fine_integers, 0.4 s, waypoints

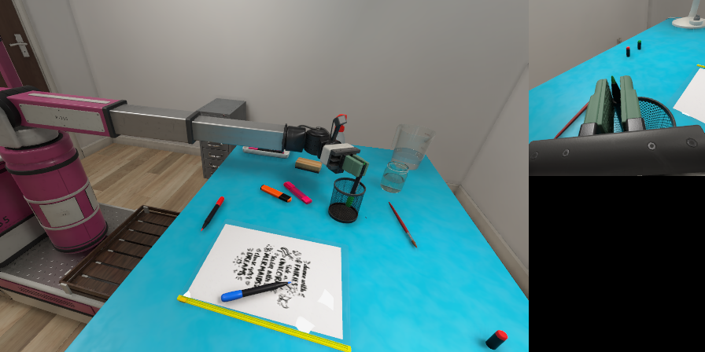R 1126 -43 142, 66 -75 0, -75 -66 10, 12. Camera 1008 -644 453, -19 83 -53, 97 24 3
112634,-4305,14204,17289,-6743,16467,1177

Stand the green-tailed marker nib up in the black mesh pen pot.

112534,-4386,12444,17300,-6758,16461,43
